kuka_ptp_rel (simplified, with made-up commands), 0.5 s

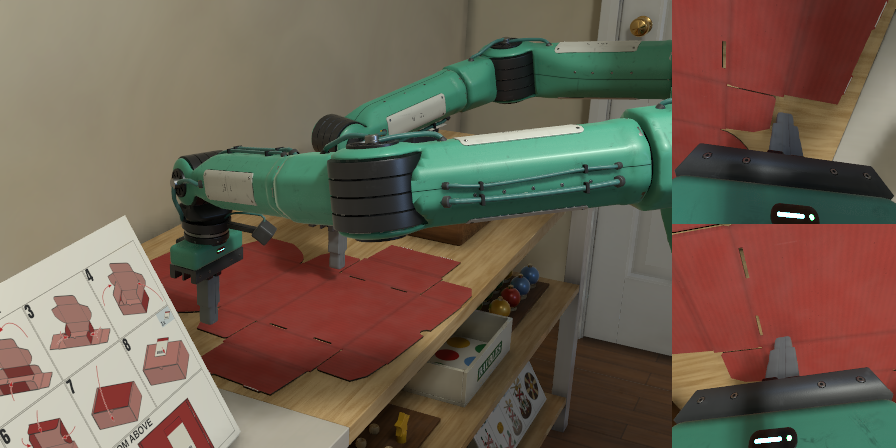R joints 84 6 -99 70 -93 79 -110, 650 45 43, 1 -1 -100, 9 100 -1, 0. L joints 85 37 -99 67 90 -77 24, 728 317 42, 0 0 -100, 9 100 0, 0. Torso joints 589. Base. Camera 19 1403 664, 40 -85 -35, -90 -43 2

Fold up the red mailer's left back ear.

R: PTP_REL {A1 -2.35, A2 -0.94, A3 -0.88, A4 -1.53, A5 -1.05, A6 -1.83, A7 1.77}
L: PTP_REL {A1 -2.64, A2 -2.32, A3 0.24, A4 -4.55, A5 -0.55, A6 1.43, A7 -5.02}
L: GRIP(0.5)
